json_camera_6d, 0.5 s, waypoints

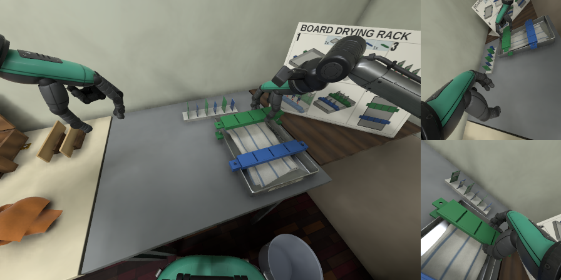R 168 -85 453, -5 66 75, -37 -71 60, 44, tips 14 22 124, 23 81 126, 6 80 125, -10 42 56, -22 42 51. L -227 -45 295, 1 66 75, -68 56 -48, 48, tips 15 -16 124, 24 -78 126, 7 -78 125, -10 -40 66, -21 -39 59. Base. Head 1 32. Camera 371, -1 -65 -76
{"right": {"position": [0.168, -0.085, 0.453], "rotation": [-0.929, 0.245, -0.277, -0.366, -0.714, 0.597], "gripper": 0.044, "thumb": [0.014, 0.022, 0.124], "index": [0.023, 0.081, 0.126], "middle": [0.006, 0.080, 0.125], "ring": [-0.010, 0.042, 0.056], "little": [-0.022, 0.042, 0.051]}, "left": {"position": [-0.227, -0.045, 0.295], "rotation": [0.737, 0.505, -0.450, -0.676, 0.558, -0.481], "gripper": 0.048, "thumb": [0.015, -0.016, 0.124], "index": [0.024, -0.078, 0.126], "middle": [0.007, -0.078, 0.125], "ring": [-0.010, -0.040, 0.066], "little": [-0.021, -0.039, 0.059]}, "base": [0.000, 0.000, 0.000], "head": [0.025, 0.565]}

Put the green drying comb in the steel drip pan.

{"right": {"position": [0.170, -0.078, 0.454], "rotation": [-0.933, 0.238, -0.271, -0.357, -0.714, 0.602], "gripper": 0.029, "thumb": [0.020, 0.063, 0.107], "index": [0.022, 0.058, 0.121], "middle": [0.006, 0.057, 0.118], "ring": [-0.010, 0.042, 0.056], "little": [-0.021, 0.042, 0.051]}, "left": {"position": [-0.228, -0.045, 0.295], "rotation": [0.737, 0.505, -0.450, -0.676, 0.558, -0.481], "gripper": 0.048, "thumb": [0.014, -0.015, 0.124], "index": [0.024, -0.078, 0.126], "middle": [0.007, -0.078, 0.125], "ring": [-0.010, -0.040, 0.066], "little": [-0.021, -0.040, 0.059]}, "base": [0.000, 0.000, -0.001], "head": [0.025, 0.565]}
